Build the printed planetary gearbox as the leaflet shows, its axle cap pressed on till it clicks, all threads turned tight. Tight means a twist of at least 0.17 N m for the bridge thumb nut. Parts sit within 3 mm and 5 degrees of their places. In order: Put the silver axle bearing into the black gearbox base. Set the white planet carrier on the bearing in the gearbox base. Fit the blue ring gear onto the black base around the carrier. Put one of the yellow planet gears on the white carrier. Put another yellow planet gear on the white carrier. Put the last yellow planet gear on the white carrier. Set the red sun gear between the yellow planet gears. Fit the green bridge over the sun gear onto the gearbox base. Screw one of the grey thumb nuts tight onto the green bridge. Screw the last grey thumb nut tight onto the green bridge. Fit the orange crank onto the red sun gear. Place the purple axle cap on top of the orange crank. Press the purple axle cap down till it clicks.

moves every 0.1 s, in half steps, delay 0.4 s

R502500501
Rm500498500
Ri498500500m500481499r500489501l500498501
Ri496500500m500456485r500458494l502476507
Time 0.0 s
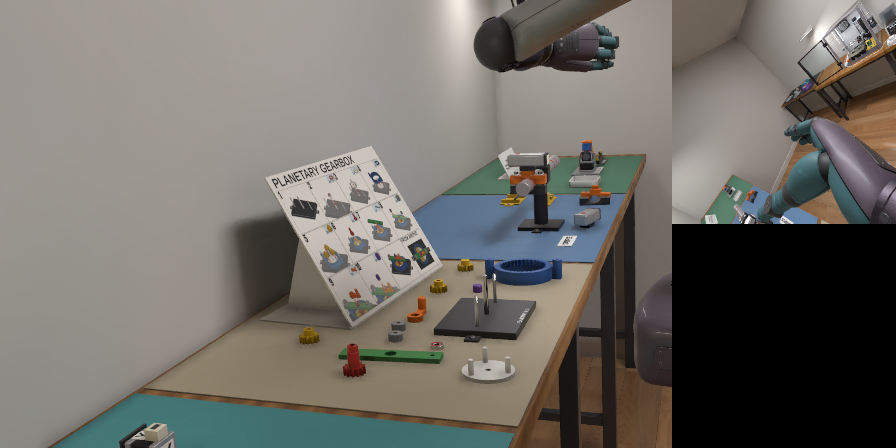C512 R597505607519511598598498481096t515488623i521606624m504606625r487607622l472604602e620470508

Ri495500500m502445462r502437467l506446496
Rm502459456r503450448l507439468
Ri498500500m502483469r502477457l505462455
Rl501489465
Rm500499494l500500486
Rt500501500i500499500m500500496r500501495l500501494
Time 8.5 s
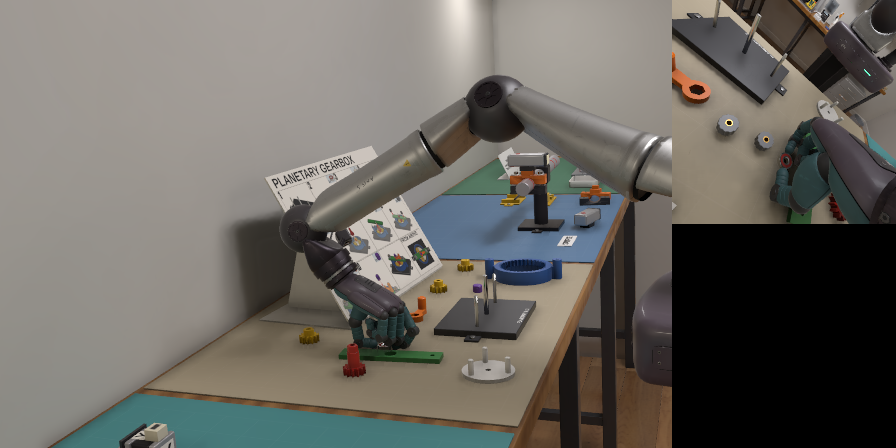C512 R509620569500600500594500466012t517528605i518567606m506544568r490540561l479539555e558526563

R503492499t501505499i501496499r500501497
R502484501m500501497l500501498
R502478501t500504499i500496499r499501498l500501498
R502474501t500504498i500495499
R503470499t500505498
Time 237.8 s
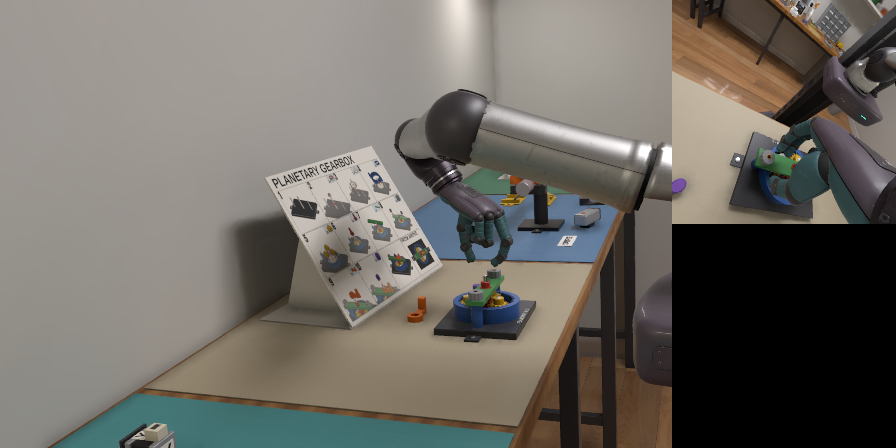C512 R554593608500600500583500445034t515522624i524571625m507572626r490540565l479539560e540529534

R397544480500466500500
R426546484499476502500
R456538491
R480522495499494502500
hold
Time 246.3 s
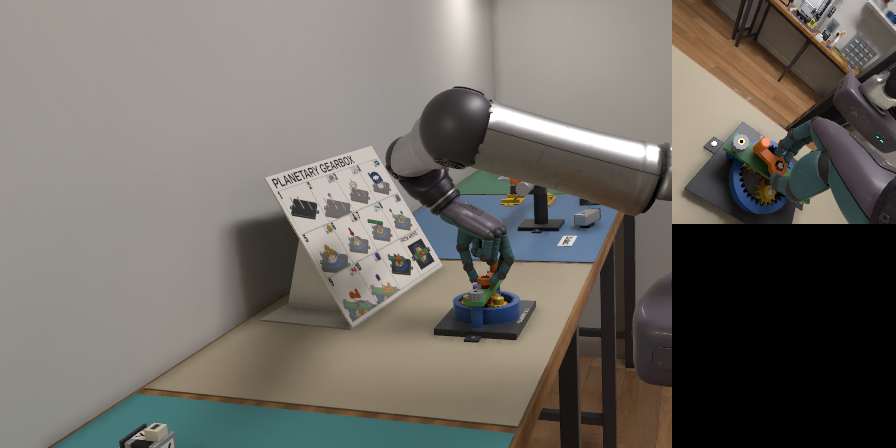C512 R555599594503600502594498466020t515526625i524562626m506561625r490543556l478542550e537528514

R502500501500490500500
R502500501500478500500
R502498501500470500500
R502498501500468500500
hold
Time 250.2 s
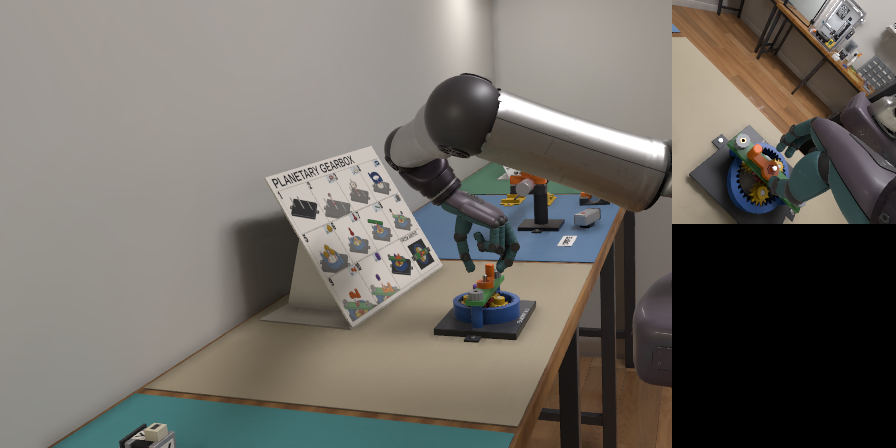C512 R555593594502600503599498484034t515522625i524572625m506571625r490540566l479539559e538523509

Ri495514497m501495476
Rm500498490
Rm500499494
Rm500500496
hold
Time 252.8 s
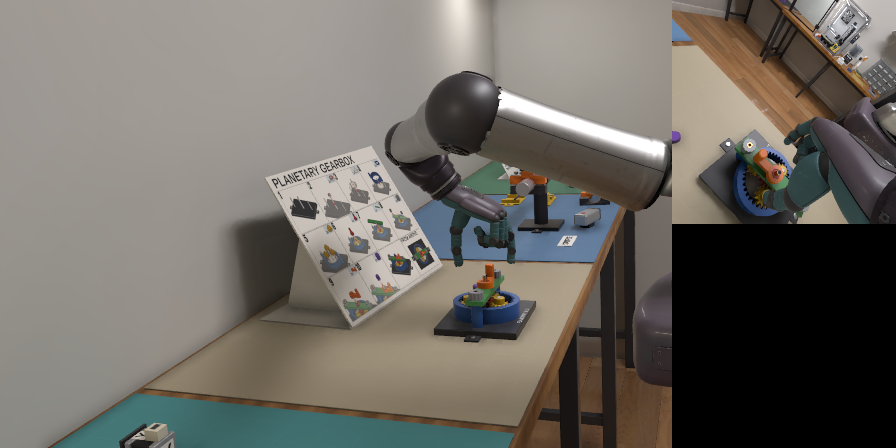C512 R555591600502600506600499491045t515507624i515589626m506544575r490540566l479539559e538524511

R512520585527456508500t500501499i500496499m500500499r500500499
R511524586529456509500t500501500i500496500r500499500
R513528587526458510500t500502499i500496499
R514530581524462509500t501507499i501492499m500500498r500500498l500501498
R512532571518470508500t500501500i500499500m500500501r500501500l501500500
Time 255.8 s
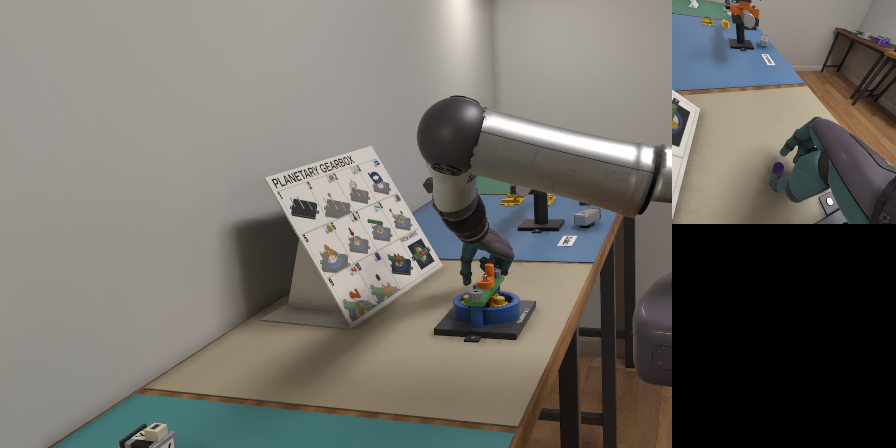C512 R558613638480591537588500547016t515525625i515569626m506543574r490540566l479539559e536532522

Rt500506500i501493500
hold
Rt500507499i501492499
R504502502t500508499i500492499
hold
Ri500495500
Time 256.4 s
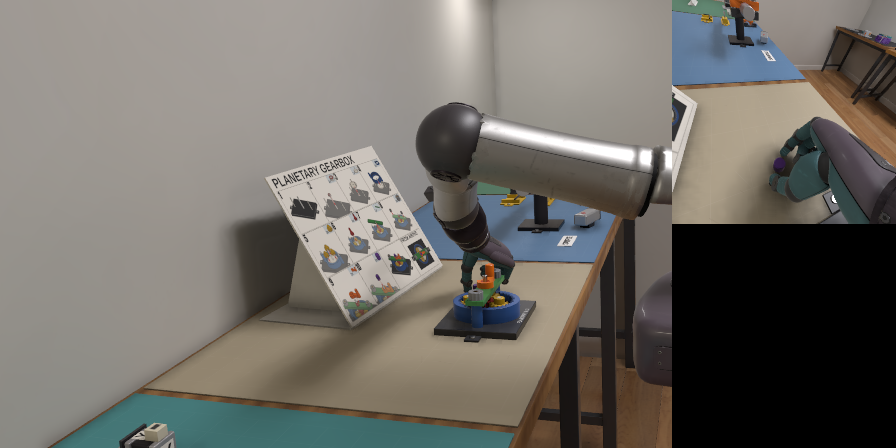C512 R558615637480591537588500547014t515526625i515567626m506543574r490540566l479539559e536533523

Ri501497499
Rt500510497i501493497m500500497r500500497l500500498
Rt500511497i501493497l501500497
R504496502t500512497i501491498m500500497r500500497
R504488500m500500497r500500497l501501498
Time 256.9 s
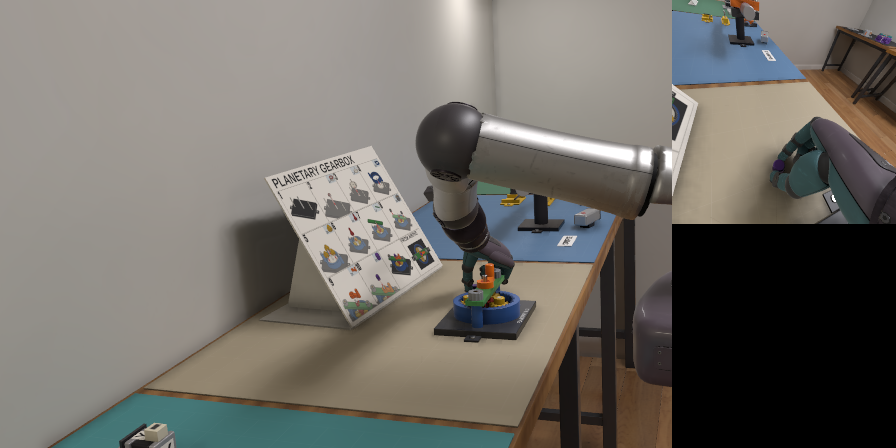C512 R558615637480591537588500547007t516529625i516559626m506543574r490540566l479539559e536533523

R504476500m500500497r500500497l501500498
R503466499t500507498i501493497m500500497r500500497l500500498
R503460499t500505499i501494498m500500497r500501498l500500498
R502458501l500501499
R502468501m500500499
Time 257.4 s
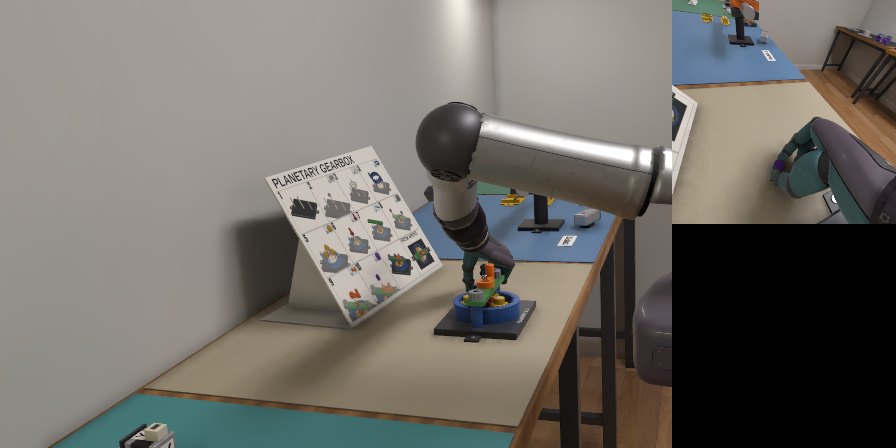C512 R558614638480591537588500547005t515531625i516559626m506544570r490540562l479540556e536532523

R502480501m500500501
hold
hold
hold
R502478495
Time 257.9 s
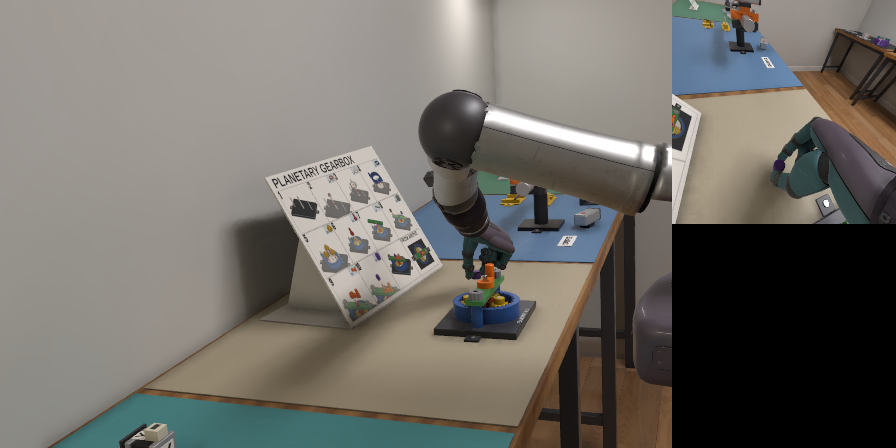C512 R558607638480591537588500547006t515530625i516559626m506544567r491541559l479541554e537528521

R500456485500498500500
R500432461499496502500
R499422436499494502500t501507498r499500501l500500501
R498424403499490502500e523440392
R496430378502488501500e530442366
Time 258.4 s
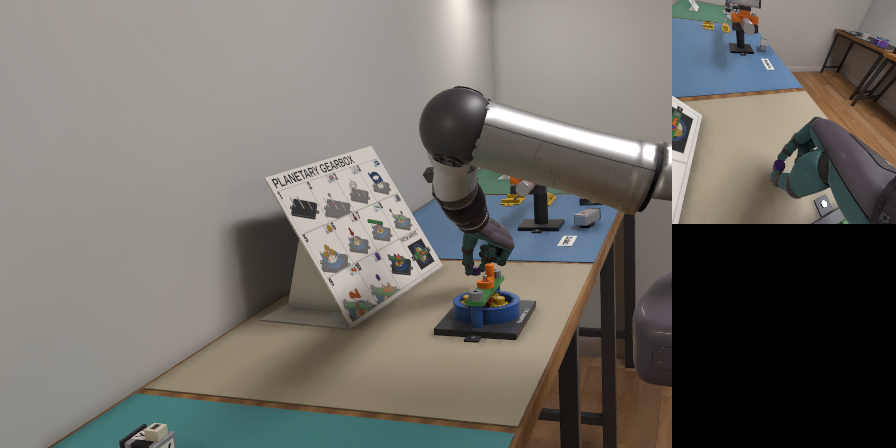C512 R558604637480591537588500547006t515530625i516559626m506544568r491541559l479541554e538526520

R494442359502484501500e542448350
R495456353502484501500
R496478364502484501500t500508498i501492497r500501499l500500499
R497498382502486501500i501491497m500500499
R500522414t501510498m500501498r500501498l500500498
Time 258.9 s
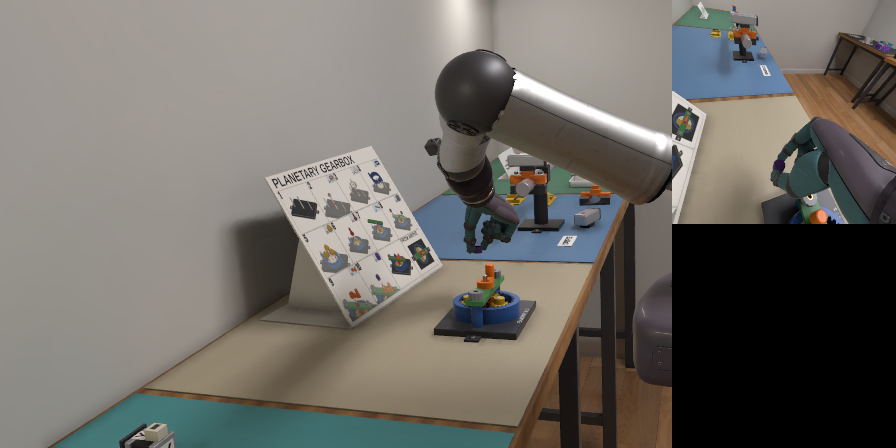C512 R557589618477590536585501553006t515531625i516559626m506544568r490541560l478541555e543514499

R501536445t501509498m500500497r500501498
R502534472t501506499i501495499m500500499r500500499
Rm500500501r500500501l501500501
Ri501494498m500500502
Rt500506499
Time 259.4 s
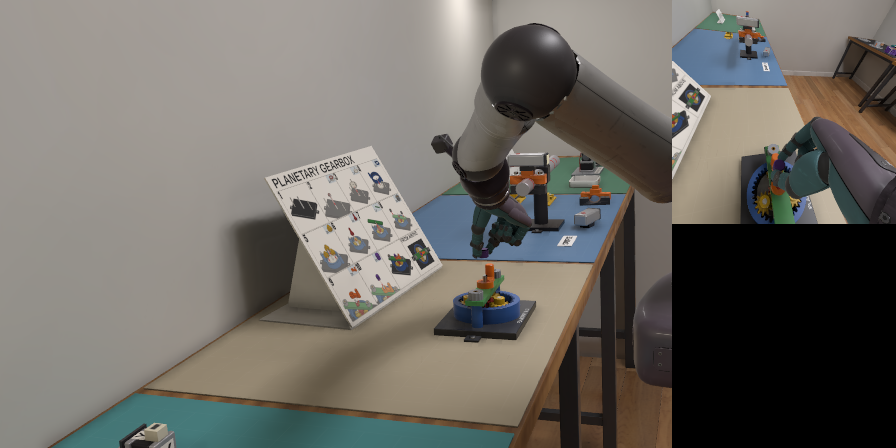C512 R556589596473590535580500560006t515531625i516559626m506544566r490542558l478541553e551511477

hold
hold
R502502501498498499500
R501506503
R501512503
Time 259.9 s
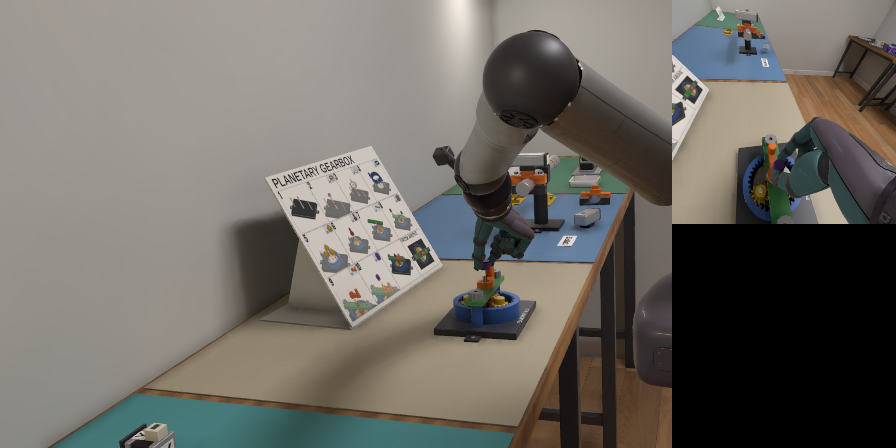C512 R556592594473590535580500560006t515530625i516559626m507544567r490542559l479541554e551512476

R502518501
R502520501499500502500
R503518499
R502514501
R502510501t500506498m500500501r500499501l500500501
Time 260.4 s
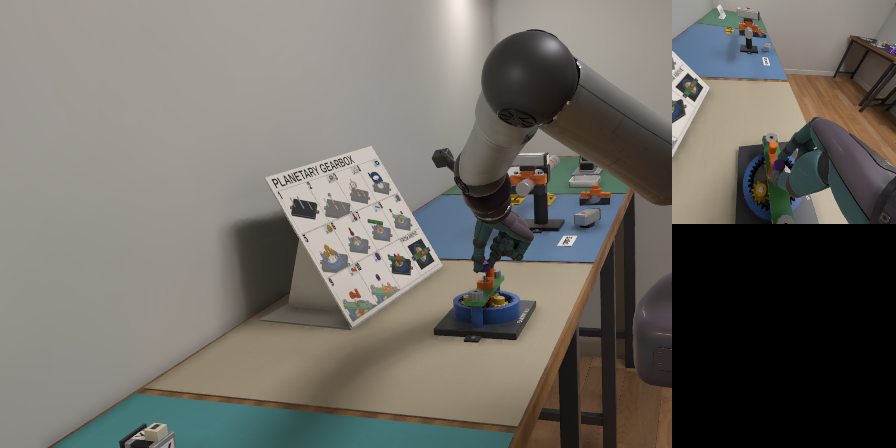C512 R555593594473590534579500561006t515530625i516559626m507544567r490542559l479541554e551513477

hold
R502504501
hold
hold
hold
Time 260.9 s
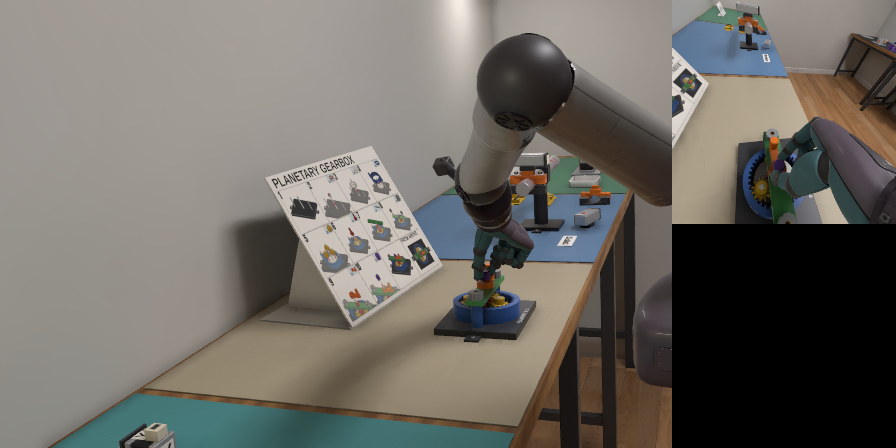C512 R555596594473590534579501561006t515531625i516560626m507544568r490541560l478541555e550513478

Rt501504499i501495499
Rt500501500i500498500
Rt500499500i500501500
Rt500497500i500503500
Rt500495500i500505500
Rt500495500i499507500m500500502r500500502l500500502
Rt500498500l501498503
Ri499502500m500500502r500500503
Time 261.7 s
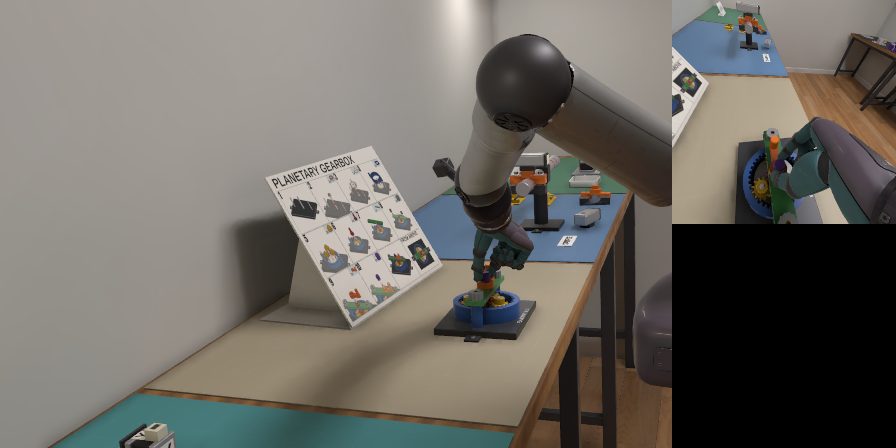C512 R555597594473590534579501561008t515530625i516561626m507544568r490541560l478541555e550513478

Rm500500502l501499503
Rm500500502r500500502
R504498500m500500502r500500502
R504492500m499500502
R504486500i500500499r500499501
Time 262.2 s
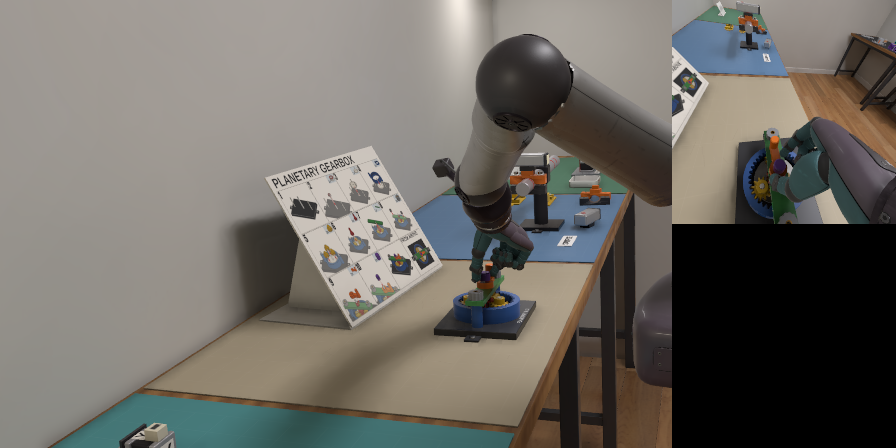C512 R555597594473590534579501561015t515526625i515567626m507544571r490541564l479539559e550513478

R502476501m500500502
R502470501
R502468501
R504474502
hold
R502492501
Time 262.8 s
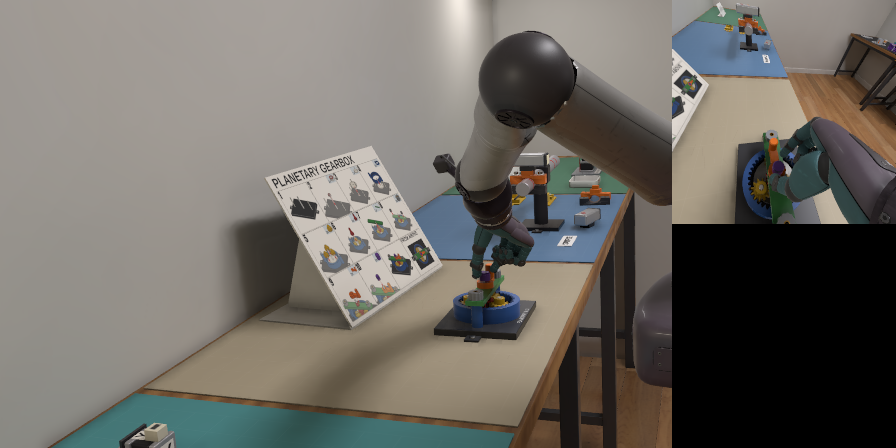C512 R555594594473590534579501561015t515526625i515567625m506544574r490540566l479539559e551512477

hold
hold
hold
Rt500501500
Rt515507500i500508501m499499504r500500501
